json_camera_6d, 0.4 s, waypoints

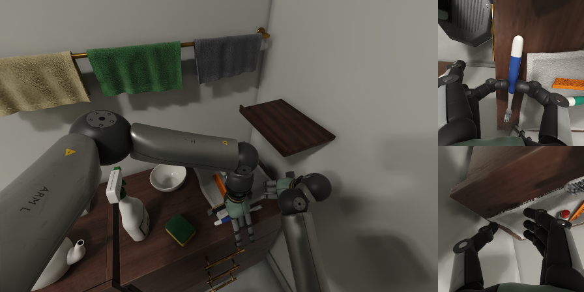R 225 175 709, -16 27 95, -99 -3 -16, 45, tips 0 -32 145, 23 30 147, 0 30 146, -23 30 147. L 52 254 633, -1 73 68, -40 -63 67, 7, tips 0 16 129, 23 -83 143, 0 -10 131, -23 -87 141. Base. Head -8 42. Camera 657, 0 -74 -67
{"right": {"position": [0.225, 0.175, 0.709], "rotation": [0.017, 0.961, -0.275, -0.987, -0.029, -0.160], "gripper": 0.045, "thumb": [0.000, -0.032, 0.145], "index": [0.023, 0.030, 0.147], "middle": [0.000, 0.030, 0.146], "ring": [-0.023, 0.030, 0.147]}, "left": {"position": [0.052, 0.254, 0.633], "rotation": [-0.918, 0.263, -0.298, -0.397, -0.627, 0.671], "gripper": 0.007, "thumb": [0.000, 0.016, 0.129], "index": [0.023, -0.083, 0.143], "middle": [0.000, -0.010, 0.131], "ring": [-0.023, -0.087, 0.141]}, "base": [0.000, 0.000, 0.000], "head": [-0.140, 0.732]}

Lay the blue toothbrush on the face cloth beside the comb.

{"right": {"position": [0.225, 0.175, 0.709], "rotation": [0.017, 0.961, -0.274, -0.987, -0.028, -0.160], "gripper": 0.044, "thumb": [0.000, -0.032, 0.145], "index": [0.023, 0.030, 0.147], "middle": [0.000, 0.031, 0.147], "ring": [-0.023, 0.030, 0.147]}, "left": {"position": [0.041, 0.218, 0.633], "rotation": [-0.967, 0.162, -0.195, -0.253, -0.661, 0.707], "gripper": 0.000, "thumb": [0.000, 0.013, 0.127], "index": [0.023, -0.082, 0.143], "middle": [0.000, -0.004, 0.128], "ring": [-0.023, -0.092, 0.138]}, "base": [0.000, 0.000, 0.000], "head": [-0.139, 0.732]}
